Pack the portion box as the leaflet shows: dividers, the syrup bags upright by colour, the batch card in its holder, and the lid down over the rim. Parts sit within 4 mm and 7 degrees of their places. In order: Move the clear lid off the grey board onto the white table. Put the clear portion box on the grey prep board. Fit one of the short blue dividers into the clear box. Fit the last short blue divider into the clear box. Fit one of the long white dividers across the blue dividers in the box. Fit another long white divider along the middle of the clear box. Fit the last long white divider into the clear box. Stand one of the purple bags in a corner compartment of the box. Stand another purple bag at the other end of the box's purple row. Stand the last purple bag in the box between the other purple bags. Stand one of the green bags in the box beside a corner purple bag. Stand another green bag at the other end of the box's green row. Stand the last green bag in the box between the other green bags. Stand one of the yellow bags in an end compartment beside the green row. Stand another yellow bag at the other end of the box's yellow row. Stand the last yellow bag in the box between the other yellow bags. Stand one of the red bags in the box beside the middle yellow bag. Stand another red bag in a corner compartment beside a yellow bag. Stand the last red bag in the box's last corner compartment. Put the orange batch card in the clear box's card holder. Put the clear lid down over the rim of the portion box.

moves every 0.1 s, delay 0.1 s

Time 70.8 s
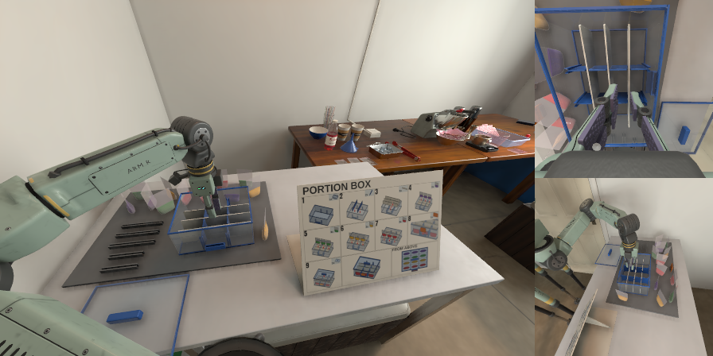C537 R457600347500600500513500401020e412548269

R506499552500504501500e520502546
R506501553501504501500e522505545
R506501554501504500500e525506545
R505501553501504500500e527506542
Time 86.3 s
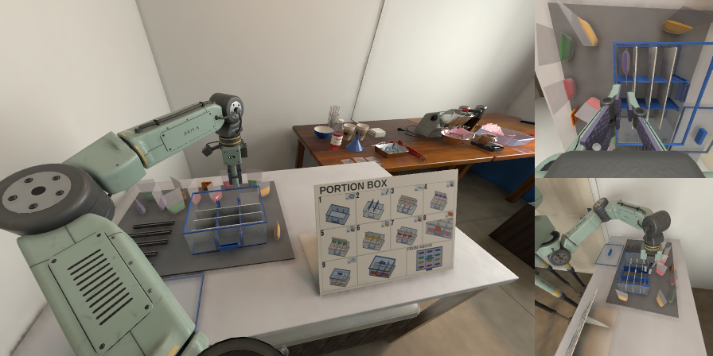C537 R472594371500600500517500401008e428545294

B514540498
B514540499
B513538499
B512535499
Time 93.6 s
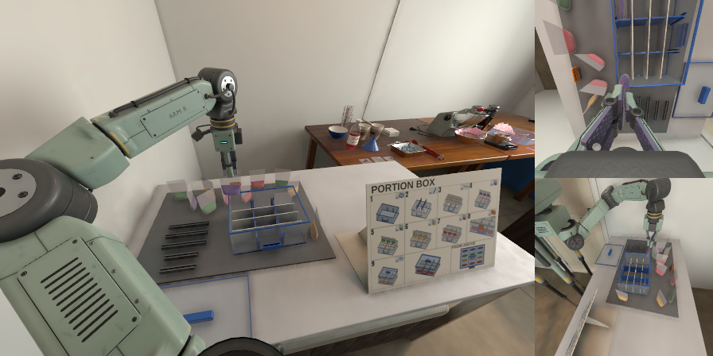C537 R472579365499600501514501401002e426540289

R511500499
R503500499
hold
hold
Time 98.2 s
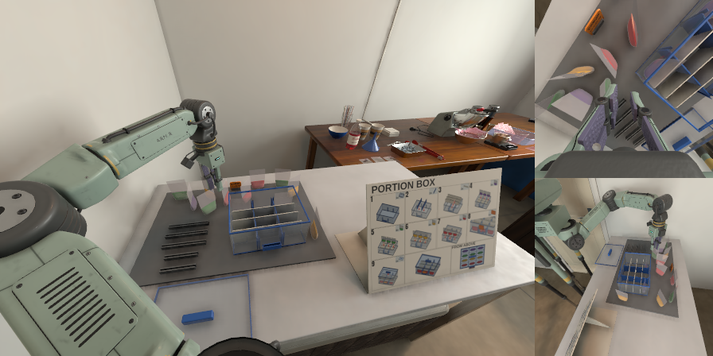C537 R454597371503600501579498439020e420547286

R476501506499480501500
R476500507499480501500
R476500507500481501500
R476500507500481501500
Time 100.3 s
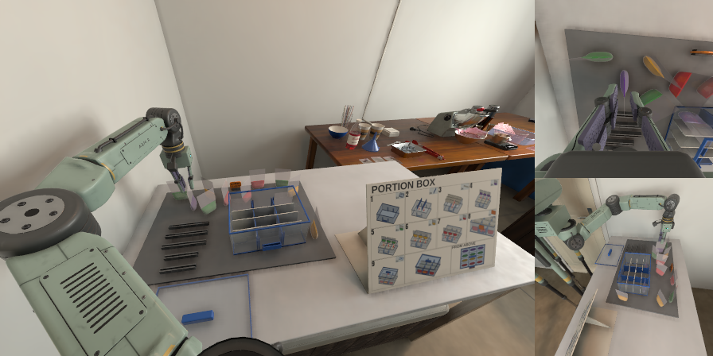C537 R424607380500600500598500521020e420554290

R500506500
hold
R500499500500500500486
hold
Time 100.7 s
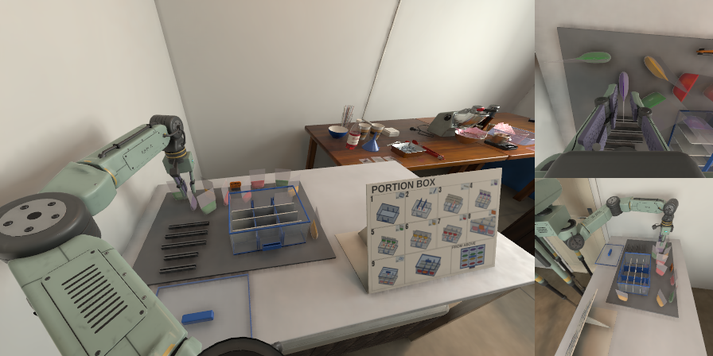C537 R424610380500600500598500520020e419555290

hold
hold
hold
hold
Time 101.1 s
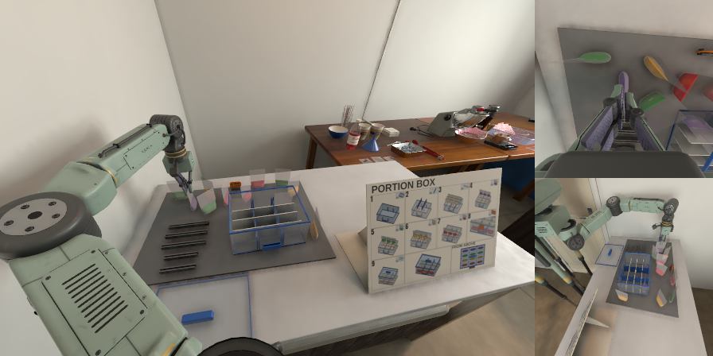C537 R424610380500600500598500520002e419555290

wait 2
R500493500500501500500
R500485500500503500500
R500474500500508500500
R500468500500513500500e507485501
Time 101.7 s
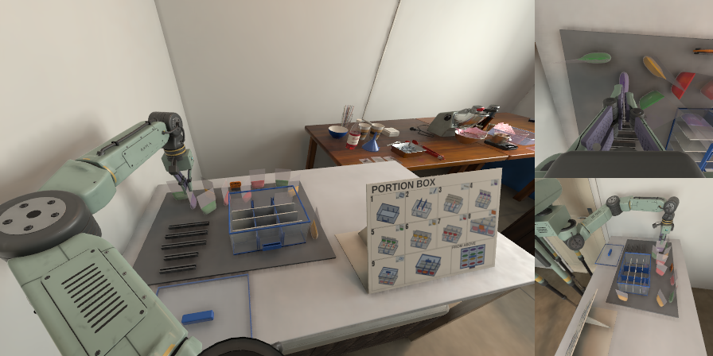C537 R424607380500600500598500519002e420554290

R501463500500517500500
R502460499500519500500
R506463499500520500500
R510468498500519500500
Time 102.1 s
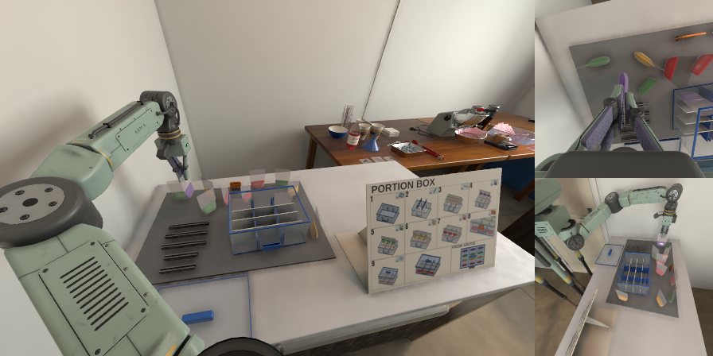C537 R424592380500600500600500495002e423548291

R517475497500519500500e507488501
R523481496500519500500e506488499
R530488495500520501500
R536493494500520500500
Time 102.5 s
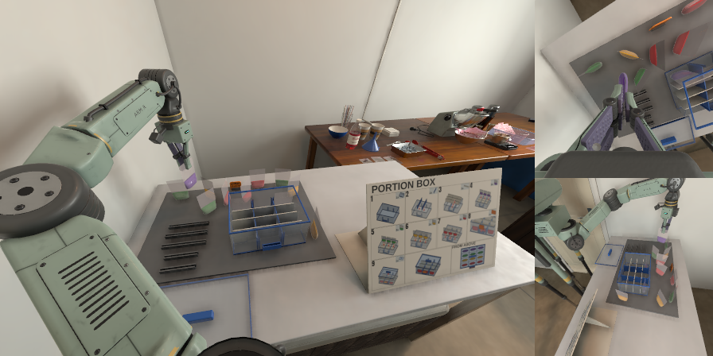C537 R431581379500600500595500468002e426543292

R539498494499519500500
R540500493499519500500e502498502
R543500493500520500500e503497502
R543500493500519499500e504498505
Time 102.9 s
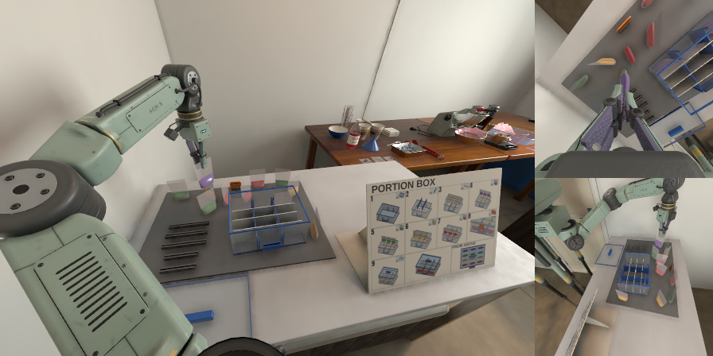C537 R447579376499600500581501442002e426542292

R542500493500519499500e505500507
R542500493500520499500e506500508
R543500493500520500500e507500510
R542500493499519500500e509500512
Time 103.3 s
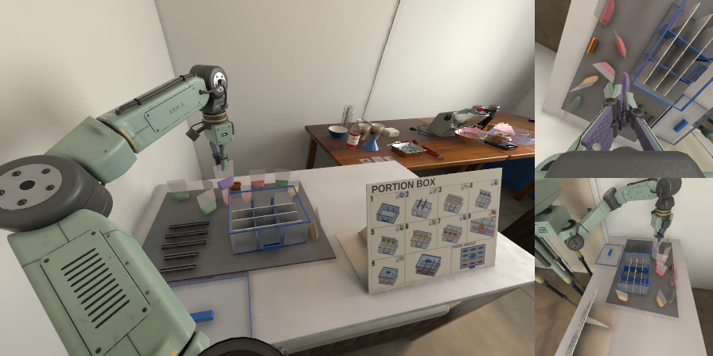C537 R465579373500600501561501421002e428541294

R542500493499519500500e510501513
R542500493500519499500e511501513
R539500494500518499500e511500512
R535500494500516500500
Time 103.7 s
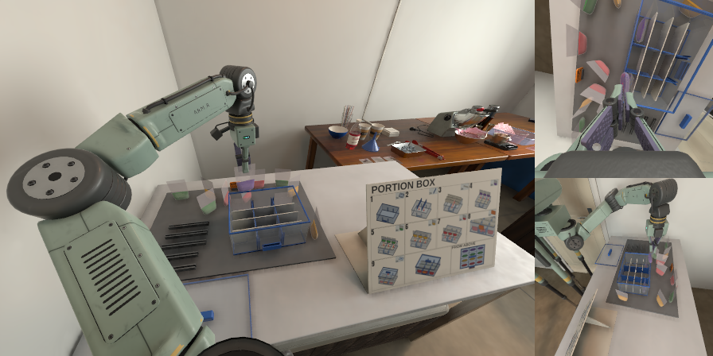C537 R483579370500600500537501407002e432542299

R526501496500512500500
R516503497500507499500
R507502499500504499500
R502500500
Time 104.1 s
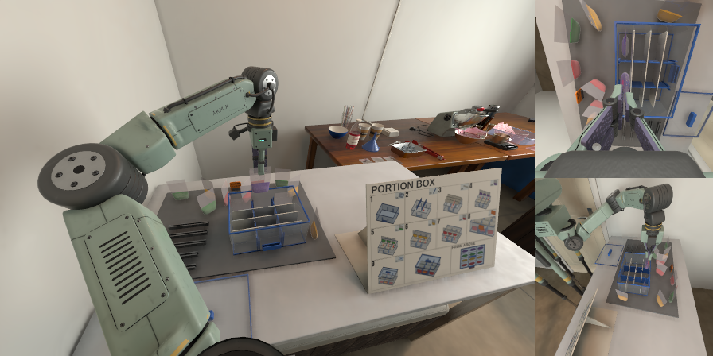C537 R494580368500600500519501402002e436542303

R500500500
hold
hold
hold
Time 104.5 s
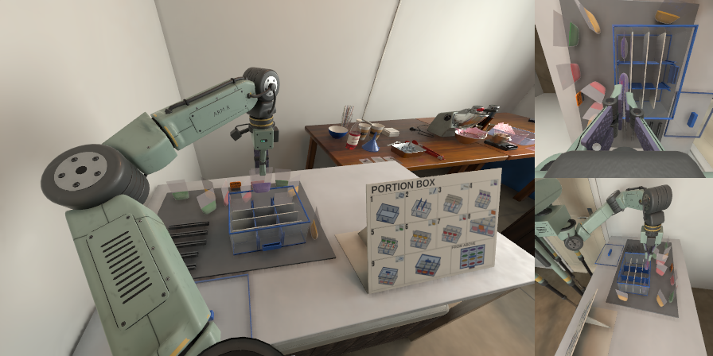C537 R495580368500600501518501402002e436542303

hold
hold
hold
R501507500499500498500
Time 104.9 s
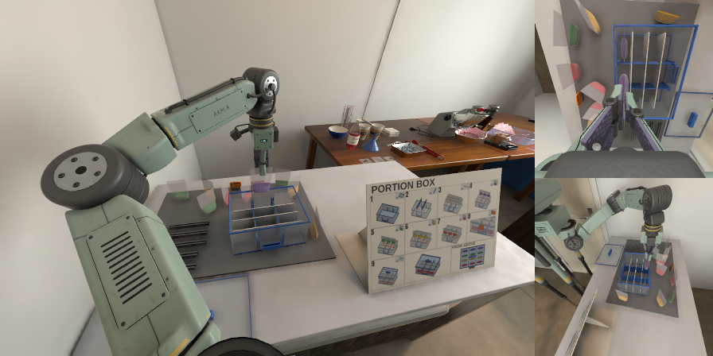C537 R495580368500600501518501402002e436542303

R501517500499499497500
R500531500e491515500
R500540500500500499500e490516499
R500545500e490519500
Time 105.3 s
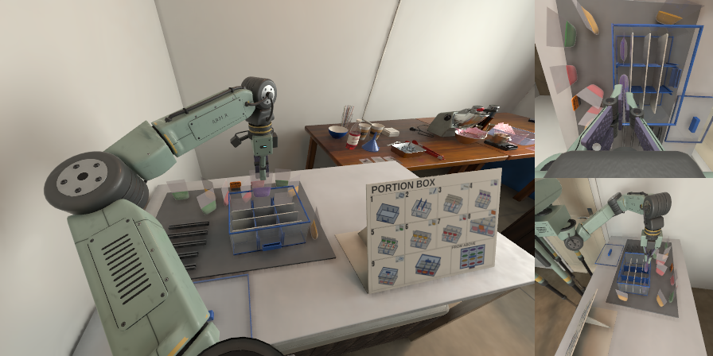C537 R495587368503600500519499402002e434546303

R500541500e492518501
R500532500
R500524499
R500515500
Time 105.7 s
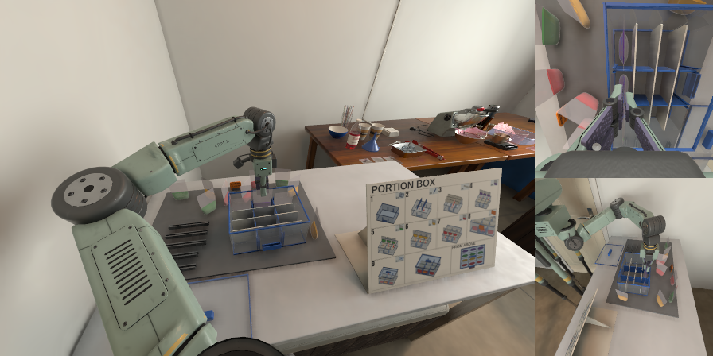C537 R495604368503600499519499402002e431554304

R500511500
R500505500
R500501500500500500503
R500500500
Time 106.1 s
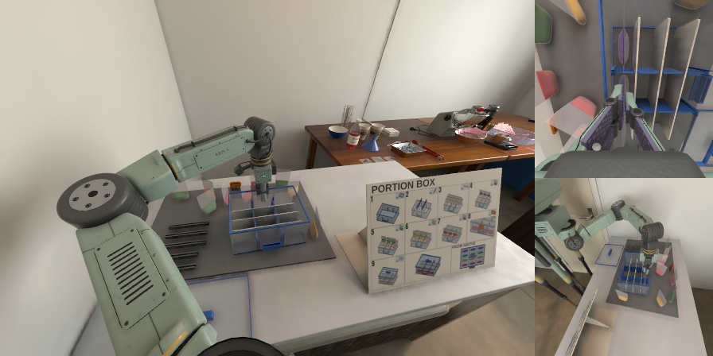C537 R495609368503600500519499402002e430557304

R500500500
hold
hold
R497500499500500502500
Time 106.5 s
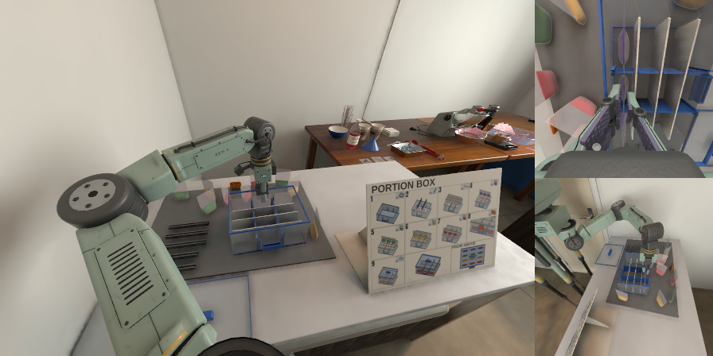C537 R495609368503600500519499402008e430557304

R495501499500501503500
hold
R499500500500500501500
R500500500500500501503
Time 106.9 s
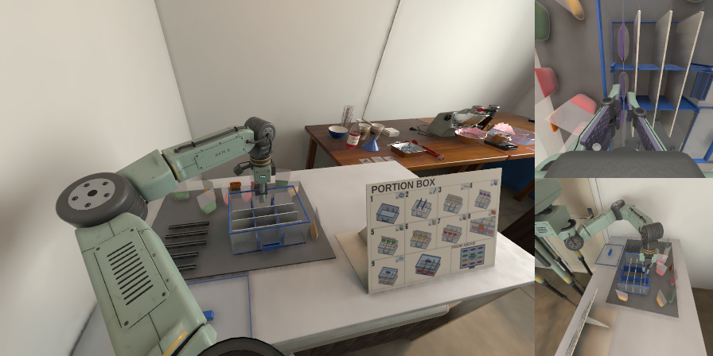C537 R494609368501600500518499402008e430556304

R500500500500500500503
R500500500500500500503
R500500501500500500496
hold
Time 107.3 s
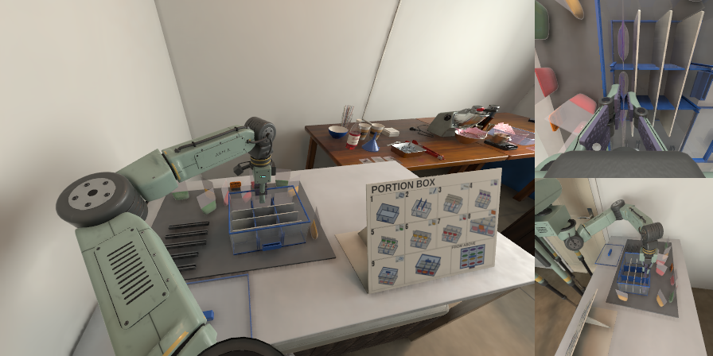C537 R494609368500600500518500402011e430556304

hold
hold
hold
R500500499500500500497
